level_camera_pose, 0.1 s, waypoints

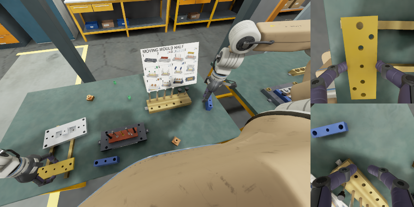R 271 460 349, 0 100 0, -43 0 -90, 18, tips 0 -18 146, 0 17 147. L -470 576 20, 1 100 0, -30 0 95, 46, tips 0 31 145, 0 -32 146. Base. Head -24 56. Camera 632, 0 83 56, 100 0 0
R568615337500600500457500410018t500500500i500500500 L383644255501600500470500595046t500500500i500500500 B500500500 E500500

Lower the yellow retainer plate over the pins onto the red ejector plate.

L389638258500600500469500595031t500465485i500550474 B500499500
